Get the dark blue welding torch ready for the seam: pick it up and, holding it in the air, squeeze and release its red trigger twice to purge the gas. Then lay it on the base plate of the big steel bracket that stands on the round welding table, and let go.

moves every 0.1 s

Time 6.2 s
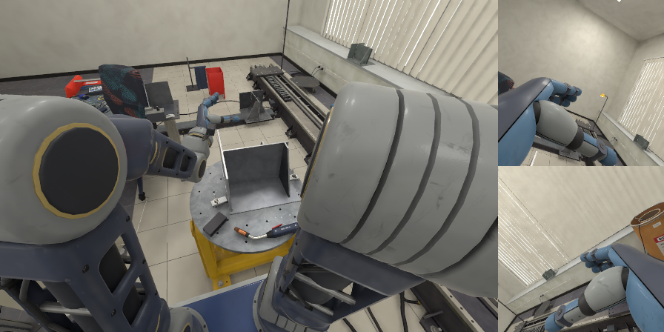C545 R570569380494500600600499506080t513490603i518589604m503590605r489590602e521523273 L481572384574504567562534430081t513510603i518411604m503411605r489410602e459525277

R500499499t500501500i500499500m500499500r500499500 L500499499t500499500i500501500m500501500r500501500
R501503500500498499500t500510501i500490501m500489500r500489500 L501502498t500496501i500505501m500505500r500505500
R503510501499496497500t500512503i500493502m500494500r500493500 L502506496499501501500t500495501i500507501r500505500
R505519503498493494500t500506501i500494501m500496500 L504512495497502503500t500492501i500507501m500505500r500505500
R506527506498490492500t500504500m500499500r500497500 L505517494496503504500i500504500m500505500r500505500
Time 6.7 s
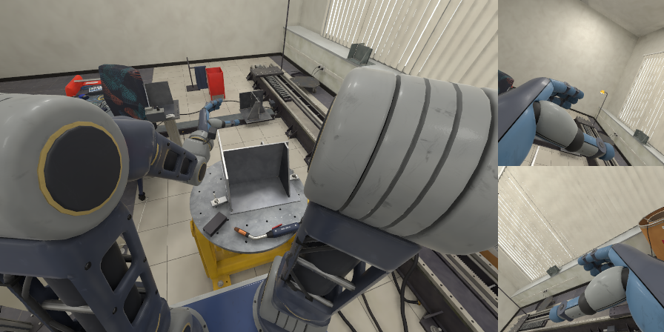C545 R571575381486502599599493514069t513500605i518580606m503582605r489582602e523523278 L482576383575508566560534427073t513503605i518419606m503416605r490416602e459525278

R507533506497487491500t501517500i500490500m500495500 L506522493495503505500t500499500i500501500m500501500r500505500
R506537504497486490500t500500499i500499499m500496500 L508526492494503505500t500491501i500505500m500503500r500503500
R504540500497486489500t500508500i500496500m500495500 L509528491494504506500t500499500i500501500m500501500
R502543497497486489500t500492499i500504499m500500499 L509529491493505506500t500491501i500505501m500503500
R500545493497486490500m500501500 L508530492493504506500t500503499i500498500m500501500
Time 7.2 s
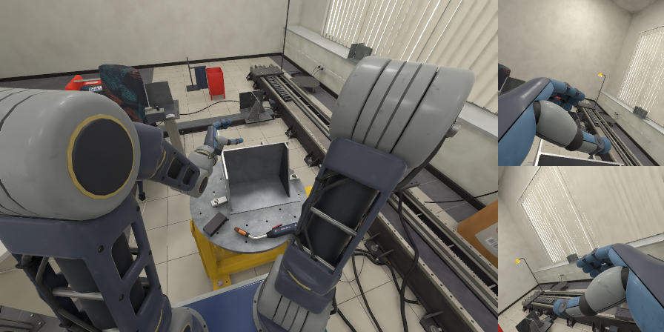C545 R573597382463513592589476539059t513505605i518576606m503578605r490579602e537528301 L487592379578523558551530420062t513496605i518424606m503420605r490420602e459527282

R498547491497486490500t500493499 L509530492493504506500
R494547489497485489500 L509530492493505507500
R492545487497485489500 L509530493493505507500
R490544485497486489500 L509531493493504506500t500501500
R488543484497486489500 L509530493494504506500
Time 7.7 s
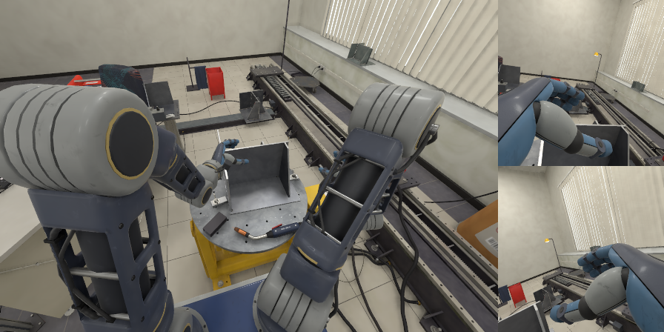C545 R568622375444528578569463562066t513500604i518578605m503579605r490579602e555542321 L492609375578539548541525412068t513501604i518421606m503420605r490420602e460529290

R487543485497486489500 L509530492494504506500
R487542487496486490500 L509530492493504506500
R489541489496486490500 L509530492493504506500
R490541490497486489500e521530515 L509530492493504506500
R492541491497486489500e521529510 L509530492494504506500
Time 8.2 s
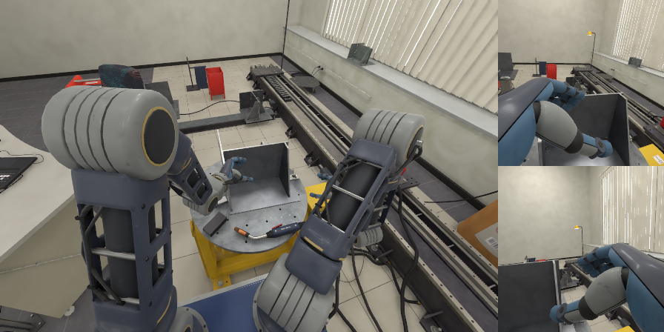C545 R561646369433544560542456579066t513500604i518578605m503579605r490579602e567559332 L497627371576553537532518407068t513501604i518421606m503420605r490420602e463533298

R493541492497486489500 L509530491494504506500
R493541493496485489500 L508530490493504506500
R493541493496485489500 L508530489493504506500e511510516
R494541494497486489500 L508530489494504506500
R494541494497486489500 L508529488494504506500
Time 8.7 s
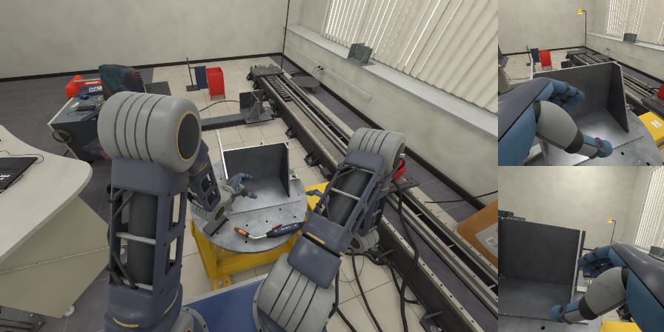C545 R558669365431561538510456589066t513500604i518578605m503579605r490579602e572576340 L501644366572565524524510403068t513501604i518421606m503420605r490420602e467540307

R494541494496486489500 L508528487494504506500
R494542494496486489500 L507526486494504505500
R494540494497487490500e494529516 L506523487495504505500
R494536495497488490500e491526515 L505519489495503504500
R496529496498490492500e493520511 L503515492496502503500
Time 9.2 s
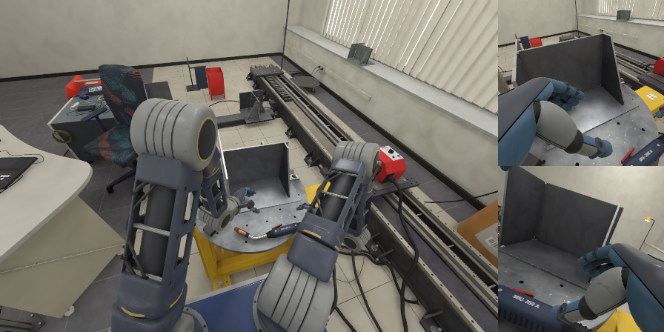C545 R555691362437575518480462590066t513500604i518578605m503579605r490579602e570591348 L504657359567573512517501401068t513501604i518421606m503420605r490420602e472545314

R497521497498493494500e494515508 L502510494498501502500
R498512497499496496500 L501505496499501502500
hold
L500500498
hold
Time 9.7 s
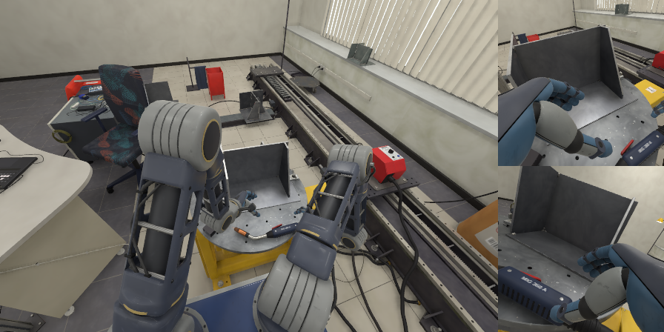C545 R555696361439578514474464590066t513500604i518578605m503579605r490579602e569596351 L505660358566575511516500401068t513501604i518421606m503420605r490420602e473547315

L500499499
hold
hold
R500498499 L500498499
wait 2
R499500499t500502500i500498500m500499500r500499500
R496506499t500505501i500497501r500498500
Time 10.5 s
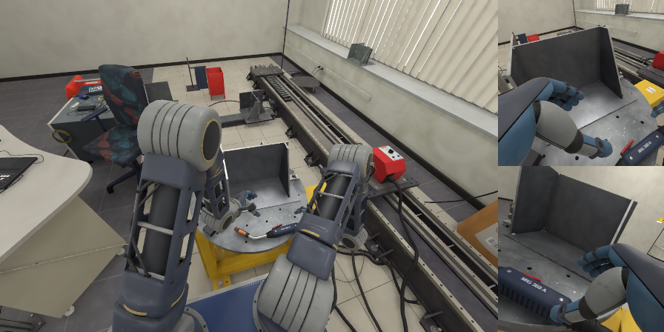C545 R555696361439578514474464590065t513501604i518578605m503579605r490579602e569595351 L505659358566575510516500401068t513501604i518421606m503420605r490420602e473547315

R494514499500499500500t500511501i500494501m500497500r500495500
R493518499t500503500i500498500m500499500
R492519499t500513499i500492500m500496500
R492519500t500497499i500500499
R492518500i500501500
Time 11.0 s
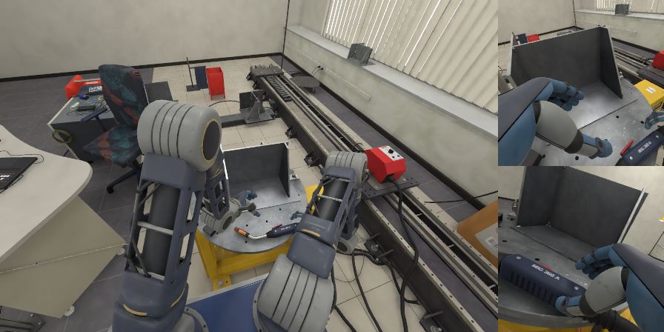C545 R551705361439578513473464590048t513512605i518570606m503575605r490574602e569604352 L505659358566575510516500401068t513501604i518421606m503420605r490420602e473547315

R494516500
R495513499
R496507499
hold
hold
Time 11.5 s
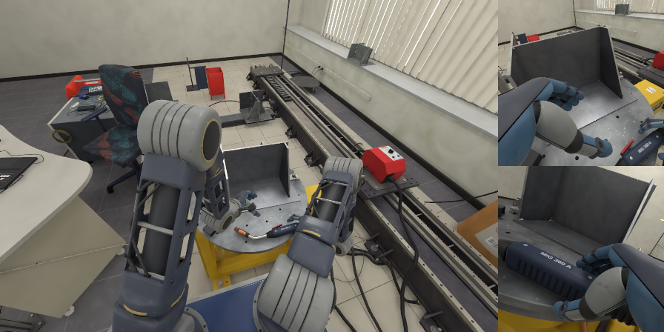C545 R548711361439578513473464590056t513505604i518573606m503574605r490574602e569609352 L505659358566574511516500401068t513501604i518421606m503420605r490420602e473547315

Rt500507500i500495500m500494500r500494500
Rt500513500i500489500m500488500r500488500
Rt500513500i500489500m500488500r500488500
Rt500511500i500488500m500488500r500488500
Rt500499500i500495500m500496500r500495500
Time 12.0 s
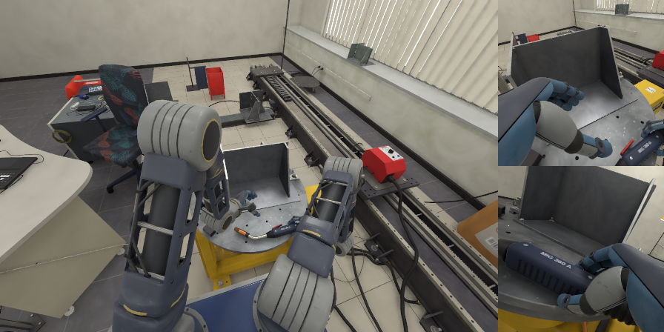C545 R548711361439578513473464590033t513515605i518562606m503560606r490559602e569609352 L505659358566574511516500401068t513501604i518421606m503420605r490420602e473547315

Rt501511498i500494498m500500499
R500500499t502523494i500489497m500498498
Rt502524494i500488497m500497498
Rt501525493i499485496m500493498r500496500
Rt501527491i499482495m500492498
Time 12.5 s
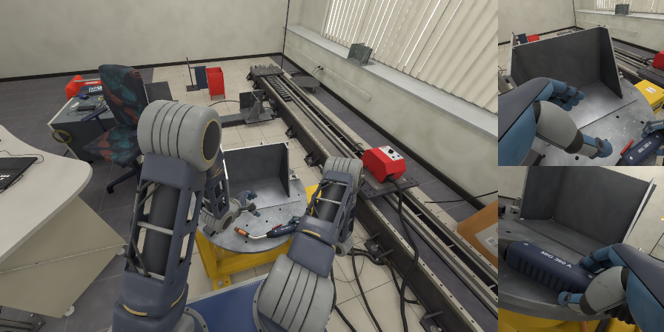C545 R548711361439578513473465590030t514518604i518562605m503560605r489558603e569609352 L505659358566574511516500401068t513501604i518421606m503420605r490420602e473547315

Rt502530489i499480494m500491497r500495498
Rt501524493i500484496m500493498r500495498
hold
Rr501497499
Rt500524493
hold
Rt500527491i499482495m501493498
Rt501530489i499480495m501492498r500496499
Rt501533487i499478493m501491497
hold
Rt501530489i500480494m500492497
Rt500523493i501484496m500494498r500497499
Rt499523493
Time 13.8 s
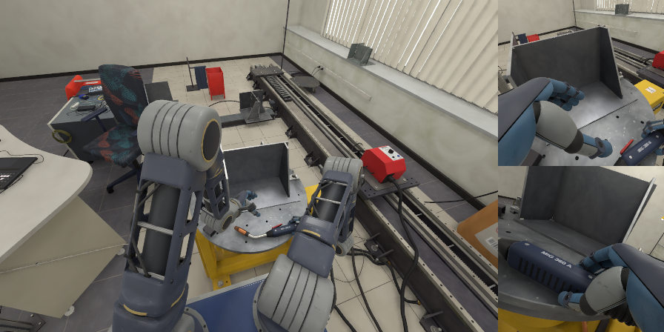C545 R549711361439579513473465590030t514518604i518561605m503559605r489557602e569609352 L505659358566574511516500401068t513501604i518421606m503420605r490420602e473547315

Rt499525492m501493498
Rt500529490i500481495m501492498r501496499
Rt501532488i499480494m500491497
Rt501533487i499479493
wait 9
R500489499 L507503499
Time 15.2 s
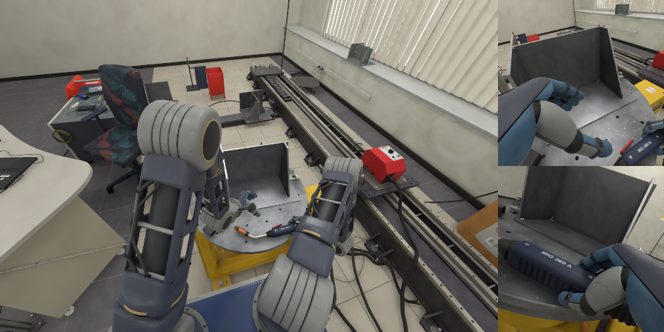C545 R549711361439579513473465590029t513518604i517561605m503559605r490557602e569609352 L505659358566575511516500401068t513501604i518421606m503420605r490420602e473547315

R499477499t500533487m501491497 L515508499
R499466500501500501500e493471501 L525513499
R499458499501501501500 L531516499
R495456497501505501500 L533518499500500499500
R491457496501508500500 L531517499e527519505
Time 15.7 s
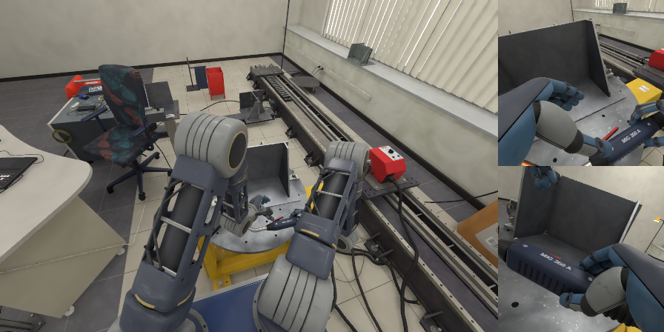C545 R547693360440578517478464591029t511517604i517560605m503559605r490558602e566594352 L520668358566574510516500401068t513501604i518421606m503420605r490420602e483554319

R491466495501508500500 L524513499
R493475496501506500500 L517508498
R496486497500503501500 L508504499
L502501499
R500497499
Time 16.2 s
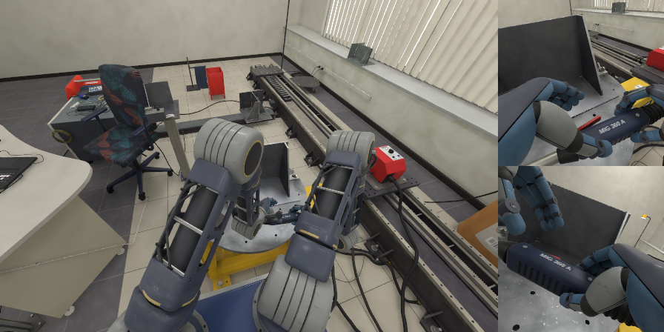C545 R544685360441578521486464592029t511517604i517560605m503559605r490558602e564583349 L526671358566574510516500401068t513501604i518421606m503420605r490420602e490558319

hold
hold
Rt504534486i500481494r500495499
hold
hold
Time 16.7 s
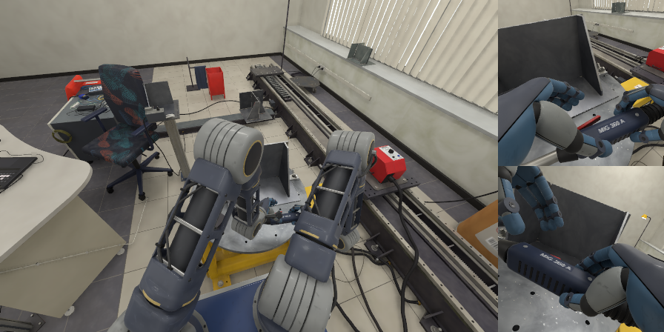C545 R544685360441578521485464592029t512517604i517560605m503559605r489557602e564583349 L526671358566574510516500401068t513501604i518421606m503420605r490420602e490558319

hold
hold
hold
hold
hold
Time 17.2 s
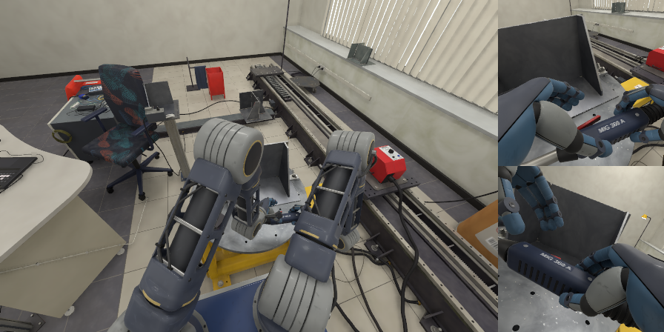C545 R544685360441578521485464592029t512517604i517560605m503559605r489557602e564583349 L526671358566574510516500401068t513501604i518421606m503420605r490420602e490558319

hold
L502503498503500501500
L504508497505500501500t500499500r500501500
L505513497505500501500t500494501i500502500m500502500
L505516499504500501500t500499500i500499500m500501500
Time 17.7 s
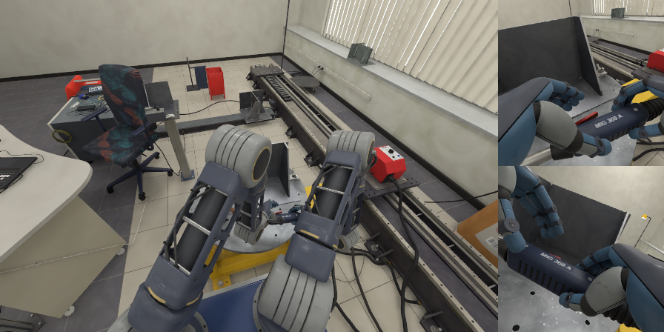C545 R544685360441578521485464592029t512517604i517560605m503559605r489557602e564583349 L528675358565574515515506401064t513498605i518422606m503421605r490421602e494562321

L506518499i500500499
L505518499
L503516499
L503512500
L502507499i500500501
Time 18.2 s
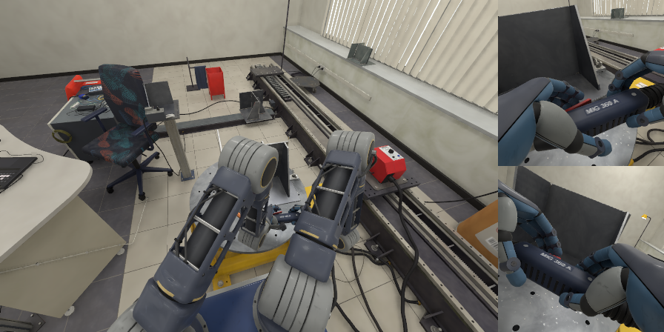C545 R544685360441578521485464592029t512517604i517560605m503559605r489557602e564583349 L530684358565574515515507401066t512500604i518421605m503421605r490421602e499572325

hold
hold
Lt500494500i500506500m500506500r500506500
Lt500488500i500511500m500512500r500512500
Lt500488500i500511500m500512500r500512500
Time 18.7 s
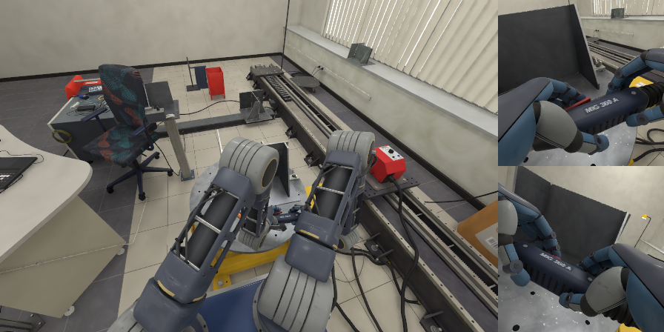C545 R544685360441578521485464592029t512517604i517560605m503558605r489557602e564583349 L530684358565574515515507401051t513492605i518428606m503429605r490429602e499573325

Lt500489500i500497500m500509500r500512500
Rt505535486i500482495m500493498r500494498 Li500499500m500500499r500507500
Lt500497499i500503499m500501499r500501500
Lt501490498i500510499m500505499
Lt502483497i500513499m500510499
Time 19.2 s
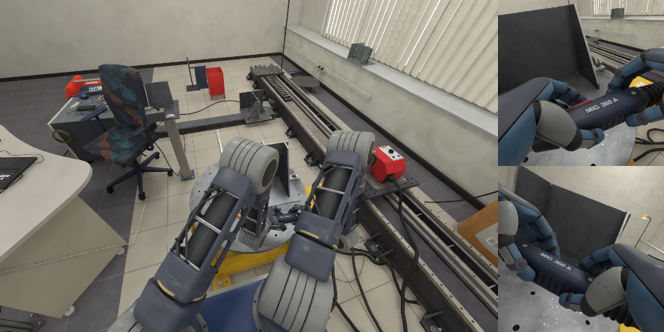C545 R544685360441578521485464592029t512517604i518560605m503558605r489557602e564583349 L530684358565574515515507401040t512484604i518432605m503432605r490436602e499573325

Lt502484497i500510500r500501500
Lt502482496i499511499m500511498r500503499
Lt502481495i499511498
Lm500511498r500503500
hold
